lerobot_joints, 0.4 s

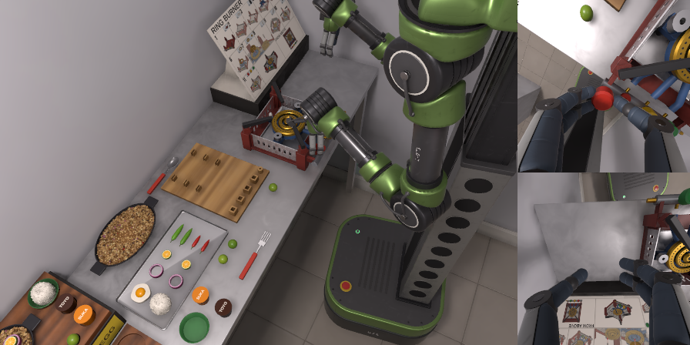R joints 13 -10 130 -42 -107 -113, 360 -359 1069, 4 -2 -100, 13 99 -1, 44, tips 0 -32 145, 12 30 146, -12 30 147. L joints -34 -17 123 22 -77 142, 322 18 991, -1 6 -100, 31 -95 -6, 23, tips 0 21 145, 12 -19 146, -12 -20 146. Torso joints 786. Base. Camera 134 847 2011, 26 -54 -80, -95 -31 -9
{"right_j1.pos": 13.1, "right_j2.pos": -10.1, "right_j3.pos": 130.3, "right_j4.pos": -42.4, "right_j5.pos": -107.2, "right_j6.pos": -112.6, "right_grip.pos": 35, "right_thumb_x.pos": 0.0, "right_thumb_y.pos": -31.6, "right_thumb_z.pos": 145.0, "right_index_x.pos": 11.5, "right_index_y.pos": 30.1, "right_index_z.pos": 146.4, "right_middle_x.pos": -11.5, "right_middle_y.pos": 29.8, "right_middle_z.pos": 146.5, "left_j1.pos": -33.9, "left_j2.pos": -16.7, "left_j3.pos": 123.2, "left_j4.pos": 22.0, "left_j5.pos": -77.0, "left_j6.pos": 142.3, "left_grip.pos": 18, "left_thumb_x.pos": 0.0, "left_thumb_y.pos": 20.9, "left_thumb_z.pos": 144.8, "left_index_x.pos": 11.5, "left_index_y.pos": -19.4, "left_index_z.pos": 146.3, "left_middle_x.pos": -11.5, "left_middle_y.pos": -19.7, "left_middle_z.pos": 146.4, "t1.pos": 786.0, "forward.pos": 0.0, "left.pos": 0.0, "turn_left.pos": 0.0}

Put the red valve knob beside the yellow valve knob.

{"right_j1.pos": 13.1, "right_j2.pos": -10.1, "right_j3.pos": 130.4, "right_j4.pos": -42.4, "right_j5.pos": -107.3, "right_j6.pos": -112.5, "right_grip.pos": 35, "right_thumb_x.pos": 0.0, "right_thumb_y.pos": -32.5, "right_thumb_z.pos": 145.4, "right_index_x.pos": 11.5, "right_index_y.pos": 29.5, "right_index_z.pos": 146.5, "right_middle_x.pos": -11.5, "right_middle_y.pos": 30.6, "right_middle_z.pos": 146.3, "left_j1.pos": -42.6, "left_j2.pos": -13.6, "left_j3.pos": 116.3, "left_j4.pos": 19.5, "left_j5.pos": -70.9, "left_j6.pos": 147.1, "left_grip.pos": 7, "left_thumb_x.pos": 0.0, "left_thumb_y.pos": 9.6, "left_thumb_z.pos": 141.3, "left_index_x.pos": 11.5, "left_index_y.pos": -10.2, "left_index_z.pos": 143.4, "left_middle_x.pos": -11.5, "left_middle_y.pos": -10.5, "left_middle_z.pos": 143.5, "t1.pos": 786.0, "forward.pos": -0.1, "left.pos": -0.1, "turn_left.pos": 0.0}
